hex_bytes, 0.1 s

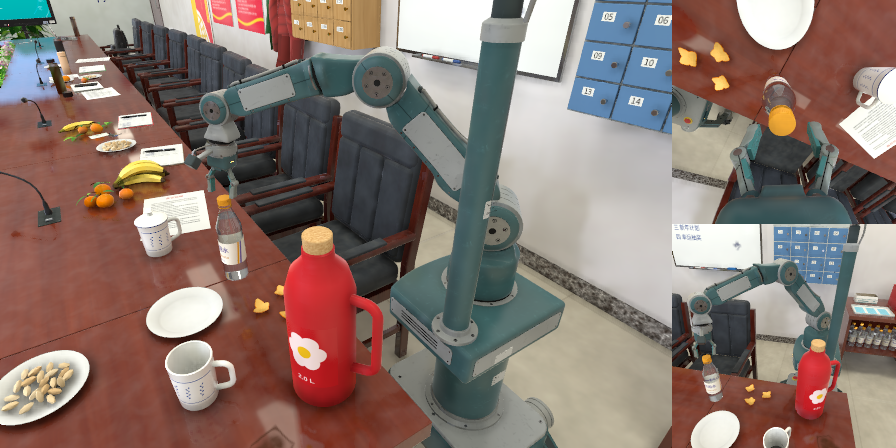R -282 445 911, -13 99 -5, -90 -10 42, 51. Base. Camera 694, -1 51 86, 100 2 0

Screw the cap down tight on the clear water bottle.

8008008008577C758C471800800800
